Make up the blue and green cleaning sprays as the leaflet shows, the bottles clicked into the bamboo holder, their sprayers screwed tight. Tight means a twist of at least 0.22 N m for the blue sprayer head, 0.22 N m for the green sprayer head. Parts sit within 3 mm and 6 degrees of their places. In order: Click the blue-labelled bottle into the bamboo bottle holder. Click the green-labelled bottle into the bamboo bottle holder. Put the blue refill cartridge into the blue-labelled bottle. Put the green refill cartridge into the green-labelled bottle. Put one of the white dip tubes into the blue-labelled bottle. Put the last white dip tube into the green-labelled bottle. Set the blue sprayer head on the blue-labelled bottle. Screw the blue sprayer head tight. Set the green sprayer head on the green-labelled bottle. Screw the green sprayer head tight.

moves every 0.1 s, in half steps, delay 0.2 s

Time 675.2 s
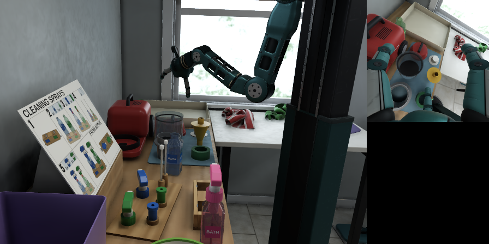C517 R501563619497560580599510496148t500416653i573542653m427542653e570554538

hold
R500502492498498501500t500506500i495497500m505497500
R498508480494492500500t500512500i490494500m510494500
R498514463487486499500t500511500i490494500m510494500
R496518449483482499500t500508500i491495500m509495500
R497522438479476500500t500506500i491495500m509495500
R495526431477474498500t500505500i491495500m509495500
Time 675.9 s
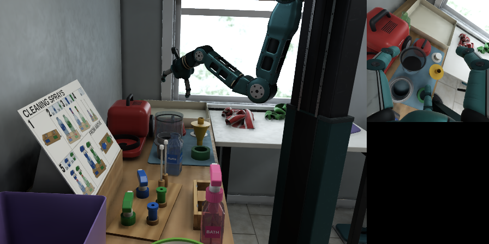C517 R500565614492565576600509503127t500428653i562536653m438536653e572554537

R495528429475472499500t500506500i491495500m509495500
R495530429475472499500t500507500i491495500m509495500
R495530429476472496500t500508500i490494500m510494500
R493528429476472496500t500508500i490494500m510494500
R493526431476472496500t500508500i490494500m510494500
